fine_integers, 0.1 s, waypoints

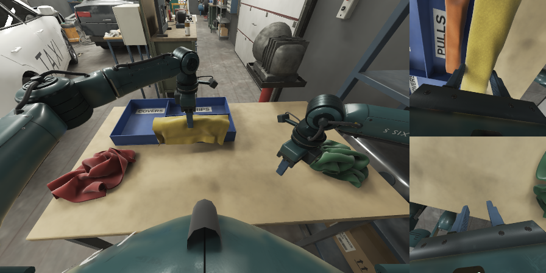R 370 -254 131, 0 0 -100, 54 -84 0, 40. L 555 54 174, 1 0 -100, -100 -5 -1, 55. Base. Head 0 45. Camera 110 1 526, 71 0 -71, 0 -100 0
36981,-25353,13077,-30111,-8880,28,4021,55545,5401,17398,-22684,21680,-105,5472,0,0,0,-5,7853

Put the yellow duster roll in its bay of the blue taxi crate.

37625,-23626,13030,-30188,-8569,11,4021,55050,7797,17351,-23100,21236,-89,4880,248,-408,-311,-1,7977
